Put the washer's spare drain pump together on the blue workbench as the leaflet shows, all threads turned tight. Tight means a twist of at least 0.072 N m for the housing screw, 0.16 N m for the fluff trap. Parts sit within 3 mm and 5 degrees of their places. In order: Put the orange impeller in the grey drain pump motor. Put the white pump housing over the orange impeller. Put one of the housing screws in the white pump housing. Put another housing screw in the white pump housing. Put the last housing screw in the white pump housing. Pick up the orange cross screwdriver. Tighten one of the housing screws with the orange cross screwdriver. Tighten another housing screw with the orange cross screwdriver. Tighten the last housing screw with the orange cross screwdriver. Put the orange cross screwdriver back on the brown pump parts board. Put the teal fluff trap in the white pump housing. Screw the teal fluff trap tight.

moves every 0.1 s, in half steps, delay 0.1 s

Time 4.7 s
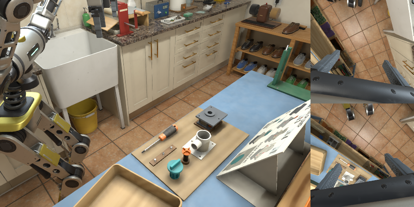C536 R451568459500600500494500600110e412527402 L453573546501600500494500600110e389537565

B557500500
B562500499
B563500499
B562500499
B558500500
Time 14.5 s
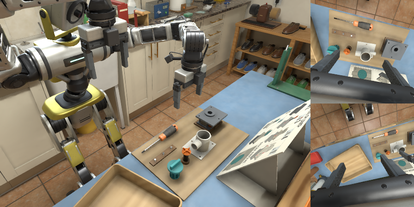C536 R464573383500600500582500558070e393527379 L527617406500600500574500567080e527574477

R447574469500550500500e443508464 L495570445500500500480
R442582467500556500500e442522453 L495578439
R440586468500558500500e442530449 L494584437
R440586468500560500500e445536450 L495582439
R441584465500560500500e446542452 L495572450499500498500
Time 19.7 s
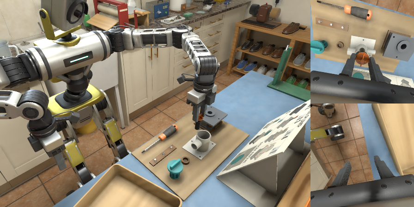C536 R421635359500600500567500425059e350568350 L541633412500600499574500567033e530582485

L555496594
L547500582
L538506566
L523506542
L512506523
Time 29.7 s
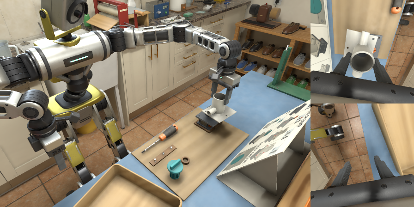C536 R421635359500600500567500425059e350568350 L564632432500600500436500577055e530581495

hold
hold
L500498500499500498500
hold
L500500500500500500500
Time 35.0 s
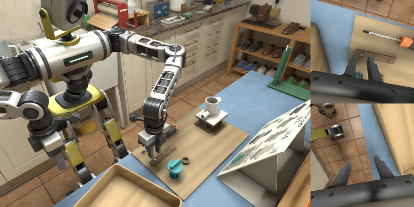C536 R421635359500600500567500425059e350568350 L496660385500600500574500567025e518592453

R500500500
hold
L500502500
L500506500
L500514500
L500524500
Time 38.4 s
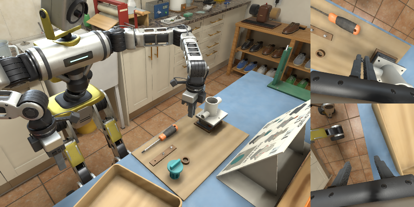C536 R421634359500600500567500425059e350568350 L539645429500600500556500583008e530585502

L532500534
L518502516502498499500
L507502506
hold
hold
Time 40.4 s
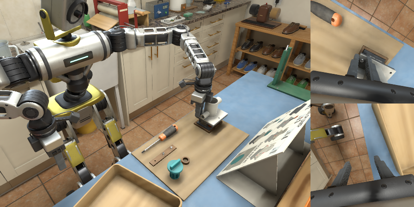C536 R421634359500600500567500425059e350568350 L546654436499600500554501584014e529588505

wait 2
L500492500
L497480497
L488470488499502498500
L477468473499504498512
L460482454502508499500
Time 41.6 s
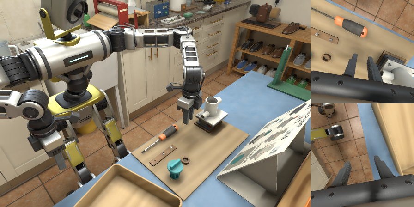C536 R421634359500600500567500425059e350568350 L529650418500600500562500578026e530587489

L427524419500514500500
L428524421498514501500
L436524430498512501500
L449522444500510500500
L467520464
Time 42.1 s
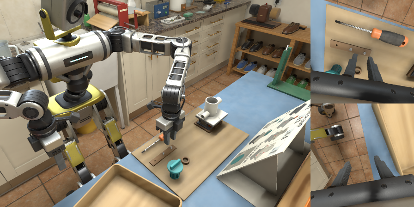C536 R421634359500600500567500425059e350568350 L508657395500600500572500569026e524592463

L483514481e490500478
L495508494498502501500
hold
hold
hold
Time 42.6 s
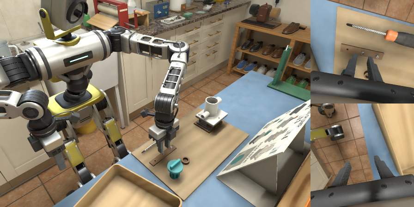C536 R421635359500600500567500425059e350568350 L505660392500600500574500567026e523592460

L500504500
L500512500
L500524500
L500532500
L500530500
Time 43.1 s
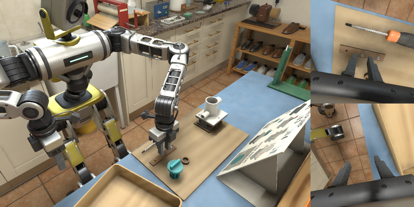C536 R421635359500600500567500425059e350568350 L505664392500600500574500567026e522594460

L500520500
L498510501
hold
L500500500
L502500499500500500474
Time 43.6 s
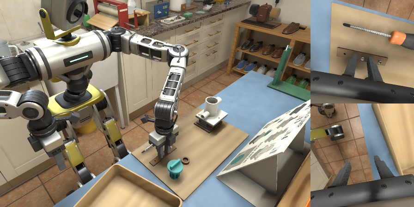C536 R421634359500600500567500425059e350568350 L505667392500600500574500567026e522596460

hold
hold
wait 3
L500490500
L501478502500498500500
L512462508500496500500
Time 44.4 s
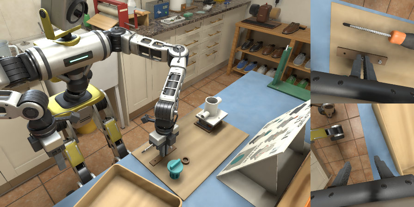C536 R421635359500600500567500425059e350568350 L505666392500600500574500567008e522595460

L524452515500494500500
L545446528500490500500
L564448540500486500500
L578454547500482500500e521472556
Re498496501 L584458550502482499500e516474556
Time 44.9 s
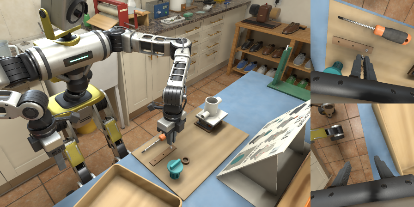C536 R421634359500600500567500425059e350567350 L516653399500600499567500574008e527588471

L586458551502482499500e513482553
L587460553500480500500e510482552
L587460553500480500500
L587460553500480500500
L586460551500480500500
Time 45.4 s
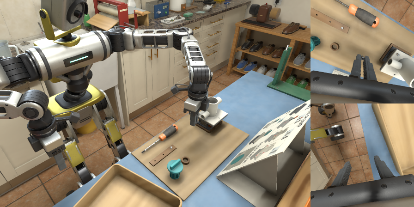C536 R421635359500600500567500425059e350567350 L537643411500600500554500584008e529584483

L586460551502482499500
L584462550502482499500
L580470548500482500500
L566492541500484500500
L549520531502488499500e500500504
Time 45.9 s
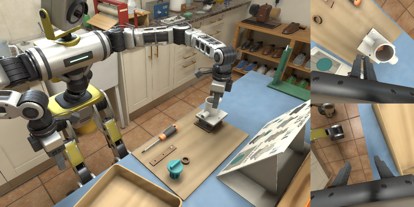C536 R421634359500600500567500425059e350567350 L560633425500600500539501592008e530582490

L530546517501494497500
L514556507499498498500
L504548505
L501530502
L499514498
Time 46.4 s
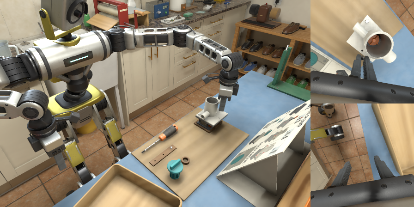C536 R421635359500600500567500425059e350567350 L568643430500600500534500594008e530585491

hold
hold
hold
L500506500
L500514500
L500524500
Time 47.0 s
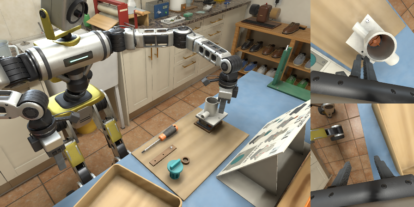C536 R421635359500600500567500425059e350567350 L568645429500600500534500594008e530587491

L498530501
L498530501
L500524500
L500518500
L500510500
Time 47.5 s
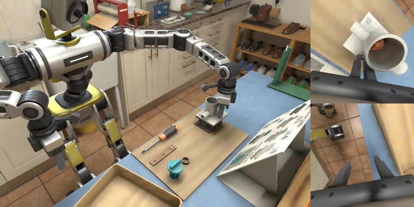C536 R421634359500600500567500425059e350567350 L567652429500600500534500594008e530589491

L500504500
hold
hold
L500500500500498500510
L500500500500498500506
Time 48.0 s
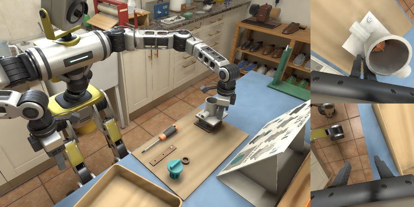C536 R421635359500600500567500425059e350567350 L567653429500600500534500594008e530590491

L500500500500500500500
hold
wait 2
L500490500
L500478500
L500454500
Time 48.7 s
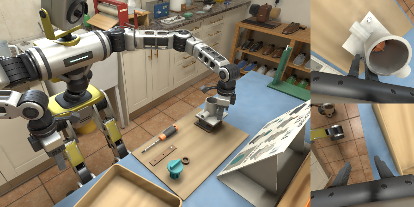C536 R421635359500600500567500425059e350567350 L567653429500600500533500594014e530589491

L500434500
L497418499e501466497
L491416495500502500512e497460499
L474434485500508500500
L455466476503512501500
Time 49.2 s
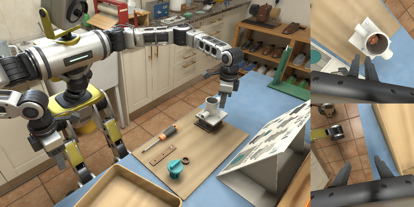C536 R421635359500600500567500425059e350567350 L566633429500600499534500594026e530581491

L436498465500516500500
L422522458500520500500
L414536455501522502500
L411538452501522502500
L411538452500522500500e499508472
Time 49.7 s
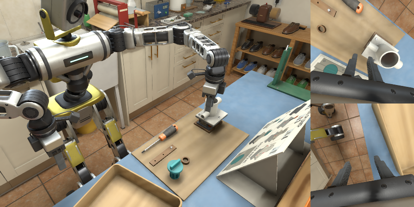C536 R421634359500600500567500425059e350567350 L549635420500600500548500588026e530582489

L412538454498522501500e497504464
L412538454498524501500
L412538454500524500500
L417542456500520500500
L428548462501518502500
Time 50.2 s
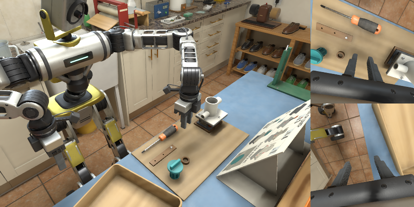C536 R421634359500600500567500425059e350568350 L523646406501600500567499574026e528586476

L448552471501514502500
L466552482498508501500
L483540492498504501500
L495526498
L499514498
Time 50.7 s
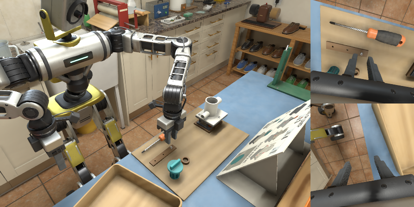C536 R421634359500600500567500425059e350568350 L512658401500600500574500568026e527592470

hold
hold
L501498502
L501500502
L500504500
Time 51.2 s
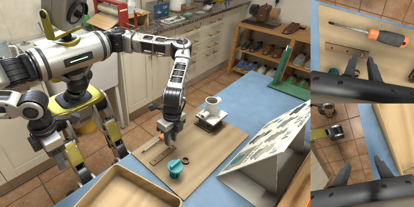C536 R421635359500600500567500425059e350568350 L512660401500600500574500568026e527592470

L500512500
L500524500
L502532499e498508495
L500530500
L500520500
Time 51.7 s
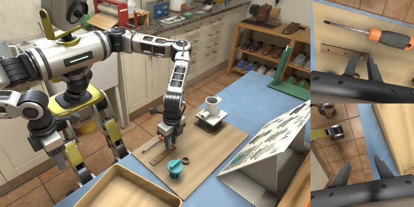C536 R421634359500600500567500425059e350567350 L512665400500600500574500568026e526594469

L500512500
hold
hold
L500500500500500500474
hold
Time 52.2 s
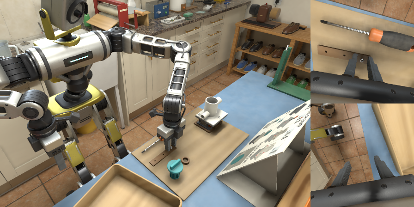C536 R421635359500600500567500425059e350567350 L512667400500600500574500568014e526595469

hold
hold
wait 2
R511502506 L501492502
R524506515 L503482507
R544510531 L513472520500502500500
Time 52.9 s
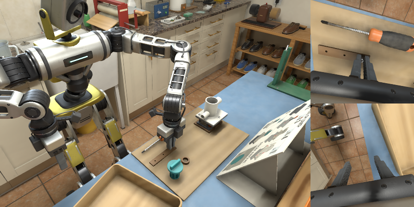C536 R423635361500600500567500425059e353566350 L512665401500600500574500568008e526594470

R563514544 L523466536
R579518555 L534466557500504500500
R587522558500498500500 L544470575500506500500
R590520561e620488508 L551472585500506500500
R590520561e617492518 L555474589501506502500
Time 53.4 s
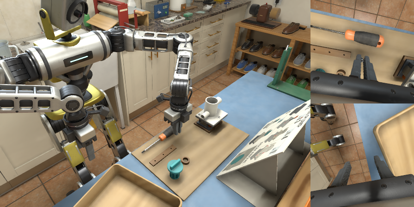C536 R444640374499600500567501426059e381563348 L522657417500600499576500564008e530590488

R590520561e612500525 L555476589503506501500
R590522561 L553476590502506499500
R590520561 L553476590500506500500
R590520561 L554476588500506500500e480490583
R590520561 L558474581500506500500e480488568
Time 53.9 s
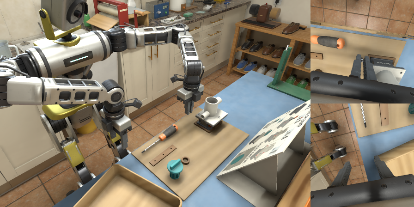C536 R466645389499600500567501426059e405564355 L536651439500600499580501560008e529588508

R590522559 L565476572502508499500
R590522559 L573478551503508501500
R590520559 L580478528500506500500
R589520557 L576484508500504500500
R588522555 L563492494502504499500
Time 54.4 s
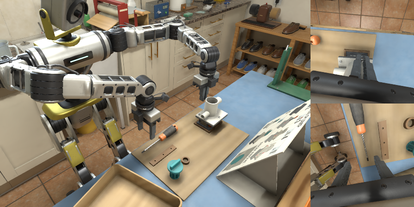C536 R493651407499600500567501426059e432575374 L557644453499600499584501555008e526586518

R577522549 L542500490
R561522539 L522502495
R538516522 L508502499499500498500
R520512511
R509506500
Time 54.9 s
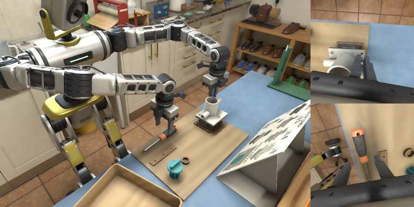C536 R507656416500600500567501426059e442583390 L563644452500600500584500554008e527586514

hold
L500500500
hold
R500500500
R500504500 L500506500
R500512500 L500514500
R501524502 L500524500
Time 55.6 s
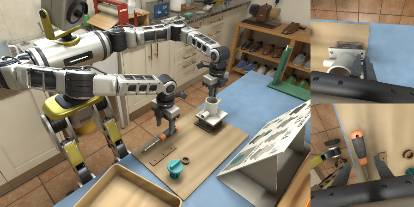C536 R507657416500600500567500426059e442584390 L563645452500600500584500554008e527586514

R501534502 L500530500
R500540500 L502530499
R499540498 L500526500
R500532500 L500518500
R500520500e497520499 L500510500
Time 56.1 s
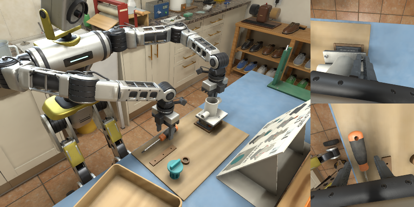C536 R507666416500600500567500426059e443589391 L563652451500600500584500554008e527588513

R500510500
hold
R500500500 L500500500
R501498502500500500460
R500498500500500500460
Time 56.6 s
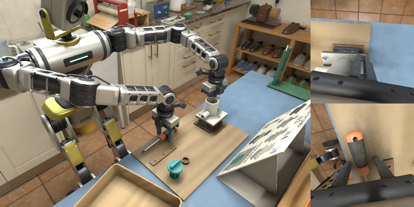C536 R507669416500600500567500426059e443592391 L563653451500600500584500554008e527589513

R500500500500500500460
R500500500500500500490
R500500500500500500490
R500500500500500500490
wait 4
R500492500 L500500500500500500510
R499482498501500497500 L500500500500500500506
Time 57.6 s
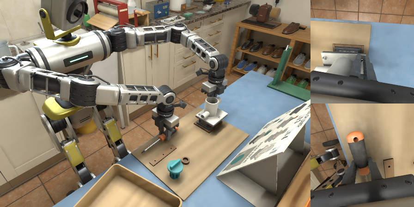C536 R507668416500600500567500426029e443592391 L563653451500600500584500554018e527589513

R497464497509500490500
R494444492518500481500
R488426483532500468500
R481416478542500457500
R471414469548500450500
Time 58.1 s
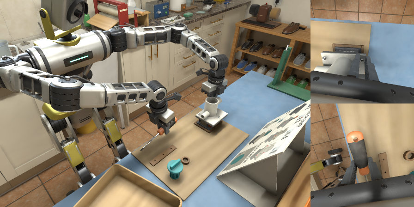C536 R505655414519597517567500426029e435584377 L563653451500600500584500554014e527589513

R462414464551500447500
R455420457552498444500
R449428448552498444500
R444438442553500446500
R440448439551500447500
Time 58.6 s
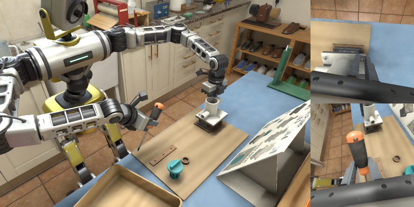C536 R494633403559559554567500426029e398593348 L563653451500600500584500554014e527589513

R440462439545500449500
R444472442541500454500
R458484455530500465500
R474494472521500478500
R490498487510500489500
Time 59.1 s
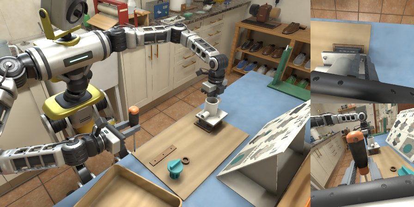C536 R480625389574511567567499426029e368621351 L563653451500600500584500554014e527589513

R498500496505500496500
R500500500
hold
L500498500
L498490501
L494480501
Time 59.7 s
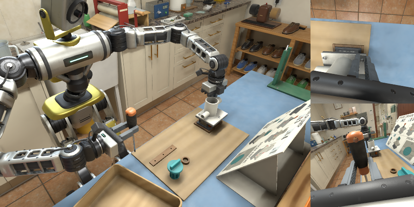C536 R479624388574506567567499426029e366624353 L563653451500600500584500554014e527589514

L477468502
L456456500500498500540
L436448489500496500540
L421448476500496500535e496480506
L418452458500496500500
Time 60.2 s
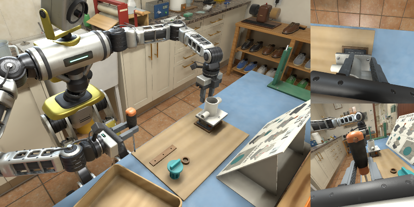C536 R479625388574506567567500426029e366624353 L552642450500600500583500556060e526585518

L420452444501496502500
L422454434501496502500
L423454431501496502500
L423452431500496500500
L423452431498496501500e507468431
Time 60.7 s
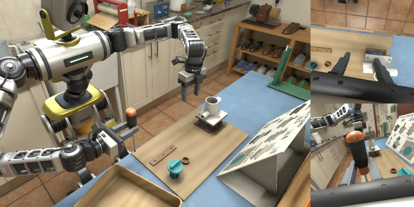C536 R479625388574506567567500426029e366624353 L531629434500600500581500559060e529580504

L423454431498496501500
L423452431500494500500
L423452431
L425452430501496502500
L425452430498496501500e478462416
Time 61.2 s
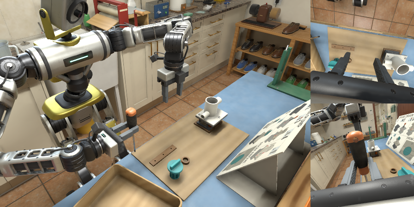C536 R479625388574506567567500426029e366624353 L510616416500600500578499562060e528572482

L423454431498496501500e470460417
L423454431500494500500e463462416
L423454431e456466417
L426456432498496501500e452468421
L430462437498496501500
